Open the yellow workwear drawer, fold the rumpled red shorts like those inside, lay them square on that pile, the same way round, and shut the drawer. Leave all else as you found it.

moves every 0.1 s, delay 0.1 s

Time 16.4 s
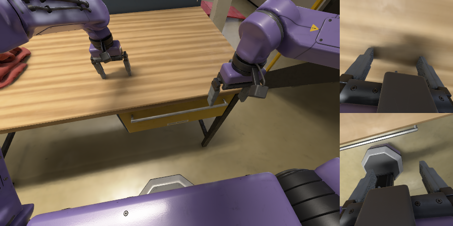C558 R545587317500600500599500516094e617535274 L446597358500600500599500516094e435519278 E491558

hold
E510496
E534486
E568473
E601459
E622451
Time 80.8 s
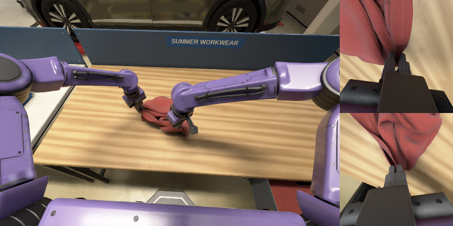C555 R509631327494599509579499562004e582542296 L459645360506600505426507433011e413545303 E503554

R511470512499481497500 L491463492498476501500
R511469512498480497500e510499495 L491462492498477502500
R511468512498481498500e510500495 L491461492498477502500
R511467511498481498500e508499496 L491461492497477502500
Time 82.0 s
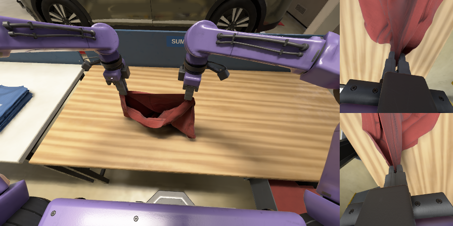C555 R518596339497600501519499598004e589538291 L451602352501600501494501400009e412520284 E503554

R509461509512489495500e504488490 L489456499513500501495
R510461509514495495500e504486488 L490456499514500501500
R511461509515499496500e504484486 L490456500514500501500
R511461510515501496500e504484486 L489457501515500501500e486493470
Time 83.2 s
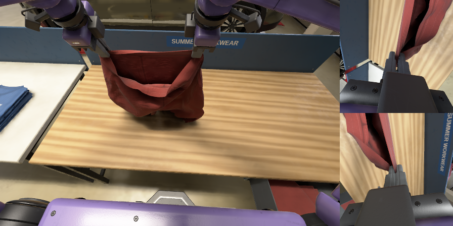C555 R520555346500587548505452587004e592525280 L449557351506587549495549413009e394518260 E503554

R511466506515503496500 L489462505515498502500e484515500
R511467506515503496500 L489463505515498502500e487513500
R511468506516503496500 L490465505515498502500e489512500
R500509499496500500500 L500510499496500500500e503497500
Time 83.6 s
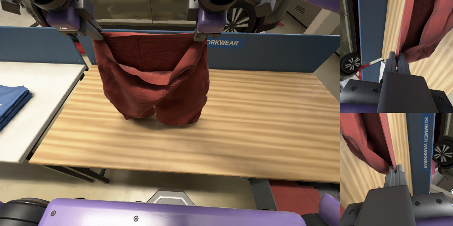C555 R520543348501578563504437578004e592522276 L449544352507577563496563423009e389523260 E503554

R500520497
hold
hold
hold
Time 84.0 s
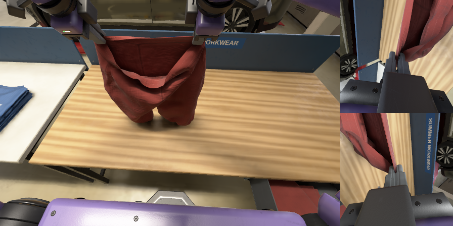C555 R519547347499581558503442581004e592523277 L450548352508581558496559419008e389522260 E503554

hold
hold
hold
hold
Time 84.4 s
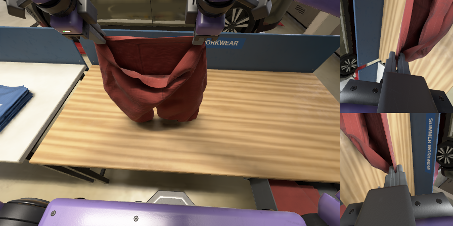C555 R520547347499581558503442581004e592523278 L450548352508581558496559419008e389522261 E503554

hold
L496499501
hold
hold
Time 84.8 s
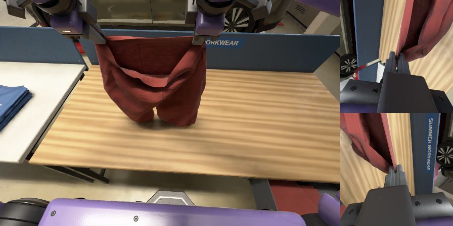C555 R519547347499581558503442581004e592523277 L450548352508581558496559419008e389522260 E503554

hold
hold
hold
hold
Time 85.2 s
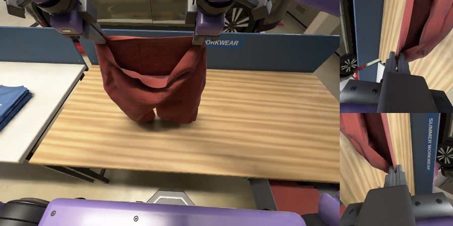C555 R519547347499581558503442581004e592523277 L450548352508581558496559419008e389522260 E503554

hold
hold
hold
hold
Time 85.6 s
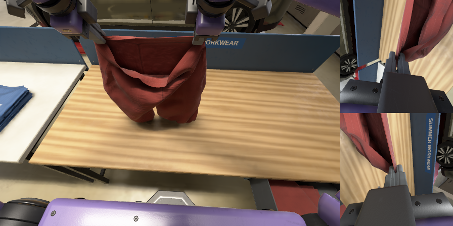C555 R519547347499581558503442581004e592523277 L450548352508581558496559419008e389522260 E503554

hold
hold
hold
hold
